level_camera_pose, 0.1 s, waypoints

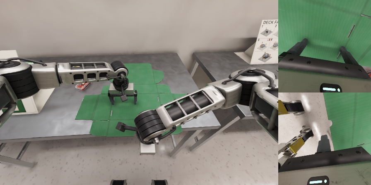R 25 458 148, 0 99 14, -1 -14 99, 0. L -81 468 352, 0 100 0, -100 0 -2, 110. Base. Head 0 48. Camera 483, 0 74 67, 100 0 0
R506614287500599514499486599000 L480617338500600500400500498110 B500500500 E500500

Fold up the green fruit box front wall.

R506614288500599514499486599000 L480620338500600500400500500110 B499500500 E500499
